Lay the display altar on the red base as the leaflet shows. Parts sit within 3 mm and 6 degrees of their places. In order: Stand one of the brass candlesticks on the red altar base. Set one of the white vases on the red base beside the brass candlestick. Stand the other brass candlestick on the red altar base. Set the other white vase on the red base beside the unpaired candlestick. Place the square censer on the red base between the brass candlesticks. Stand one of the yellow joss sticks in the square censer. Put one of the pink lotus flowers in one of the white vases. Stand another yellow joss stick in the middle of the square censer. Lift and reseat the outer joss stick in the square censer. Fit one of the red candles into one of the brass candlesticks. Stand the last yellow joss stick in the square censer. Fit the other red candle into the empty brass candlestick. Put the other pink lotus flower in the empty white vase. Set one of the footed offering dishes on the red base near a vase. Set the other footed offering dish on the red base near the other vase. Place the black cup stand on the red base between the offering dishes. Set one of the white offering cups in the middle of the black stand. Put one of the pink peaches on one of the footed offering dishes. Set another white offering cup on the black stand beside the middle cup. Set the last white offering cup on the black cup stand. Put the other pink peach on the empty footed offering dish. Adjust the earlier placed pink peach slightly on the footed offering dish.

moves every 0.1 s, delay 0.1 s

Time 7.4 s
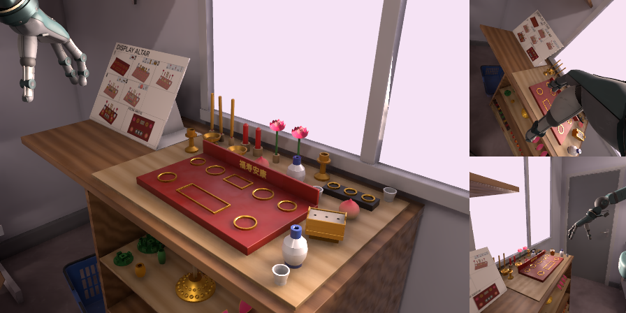C525 R425543423500600500534500594096t515488623i521606624m504606625e390464315

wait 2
Re500497501
R500501500e501493503
Re501489504
Re502487505
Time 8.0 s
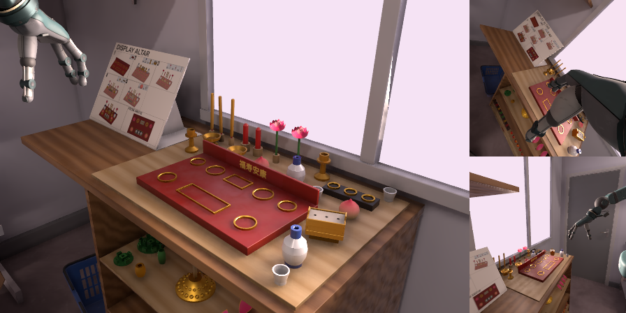C525 R425543423500600500534500594096t515488623i521606624m504606625e391461316

Re502484506
Re503482507
Re503480508
Re503479510
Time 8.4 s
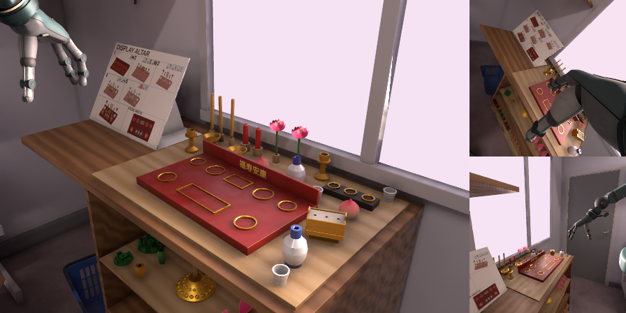C525 R425543423500600500534500594096t515488623i521606624m504606625e392453319

Re504478511
Re504478512
Re504478512
Re505479513
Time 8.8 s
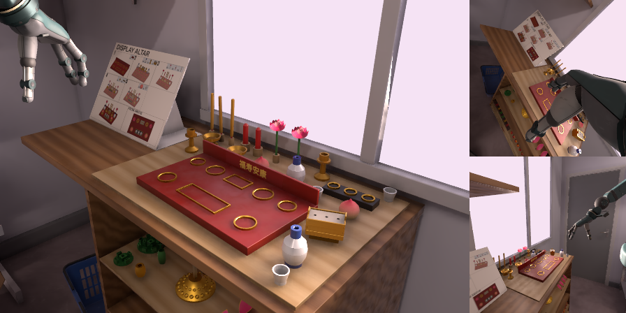C525 R425543423500600500534500594096t515488623i521606624m504606625e394444324

Re505479514
Re505480513
Re504483512
R500499500e504486510
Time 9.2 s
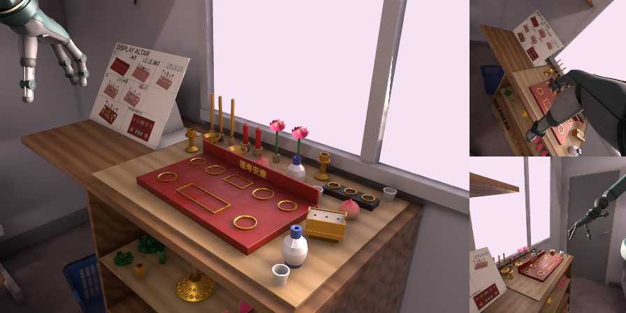C525 R425543423500600500534500594096t515488623i521606624m504606625e396435330

Re503489508
hold
Re501495503
hold
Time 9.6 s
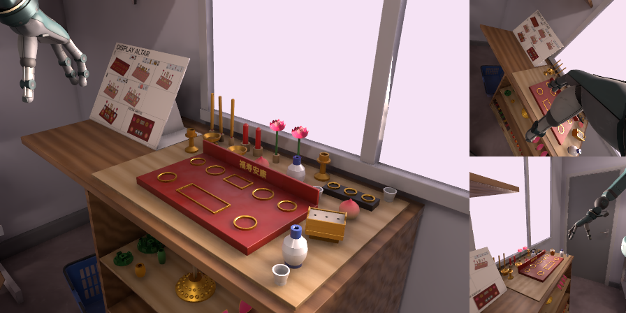C525 R425543423500600500534500594096t515488623i521606624m504606625e397432332

hold
hold
hold
B500500504
B500500515
